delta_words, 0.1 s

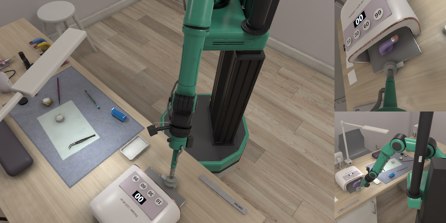R 9 799 333, -14 82 -56, -42 46 78, 40. Camera 812, 0 79 62, 100 0 0

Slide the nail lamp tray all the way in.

R left 23 up 1 near 21 tipnear 1 cw 2
